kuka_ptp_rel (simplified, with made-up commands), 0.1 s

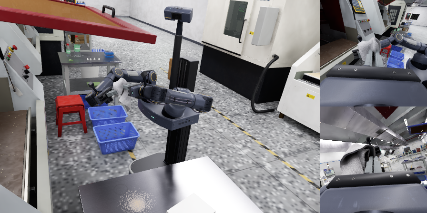R joints -15 82 32 36 73 77 -94, 567 244 1200, -26 83 49, 88 42 -24, 2. L joints 66 55 94 70 -1 77 -70, 521 270 1232, 21 -97 -14, -98 -22 0, 7. Torso joints 524. Camera 1095 1296 1686, -56 -71 -43, -81 58 9

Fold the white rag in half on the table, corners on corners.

R: PTP_REL {A1 0.76, A2 -3.81, A3 -1.40, A4 4.70, A5 -1.09, A6 -2.56, A7 0.42}
R: GRIP(0.0)
L: PTP_REL {A1 1.16, A2 -0.18, A3 0.22, A4 1.55, A5 0.00, A6 -1.10, A7 -0.09}
L: GRIP(5.0)
